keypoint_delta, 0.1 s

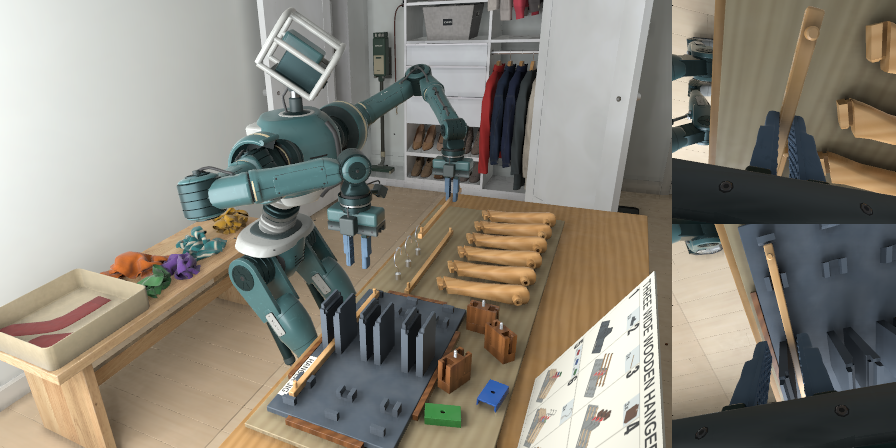R 19 514 986, 0 100 -1, 88 -1 -47, 26. L 322 577 1496, 0 100 -1, 88 0 -47, 11. Base. Camera 678, -2 40 92, 100 6 0

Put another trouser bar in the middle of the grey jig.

R500494500500501500500501500 L501455500489499505508499495 B500500500
